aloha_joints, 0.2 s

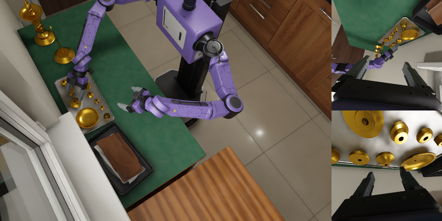R joints 97 15 63 61 84 39 -167, 730 -35 73, 56 31 -77, -48 88 0, 71. L joints 78 73 115 105 -35 -72 -23, 535 214 259, 29 -76 -58, 93 36 0, 93. Torso joints 695. Base. Camera 752 721 1335, -28 -30 -91, -83 56 7
[1.362, 1.274, 2.006, 1.832, -0.613, -1.251, -0.399, 0.99, 1.686, 0.253, 1.103, 1.065, 1.458, 0.676, -2.915, 0.75, 0.695, 0.000, 0.000, 0.000]

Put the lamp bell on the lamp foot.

[1.362, 1.274, 2.006, 1.832, -0.613, -1.251, -0.399, 0.99, 1.645, 0.190, 1.093, 0.975, 1.438, 0.660, -2.869, 0.75, 0.695, 0.000, 0.000, 0.000]
